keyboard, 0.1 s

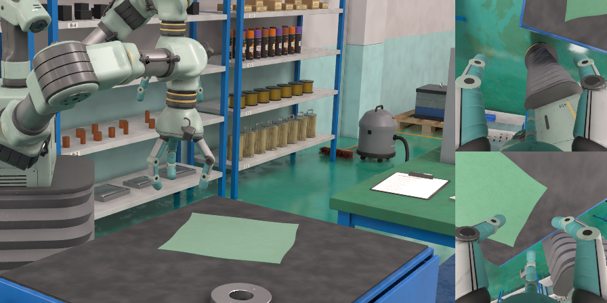R -91 410 1466, -5 100 0, -96 -5 26, 83, tips 0 -55 147, 40 23 147, -40 23 147. L -123 300 1773, 0 100 0, 17 0 -99, 142, tips 0 82 147, 71 -41 147, -71 -41 147. Camera 1637, 1 23 97, 100 -3 0

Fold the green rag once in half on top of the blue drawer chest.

R> d7 f3 s8 q8 x9 thumb 0 3 0 index -3 -2 0 middle 3 -2 0
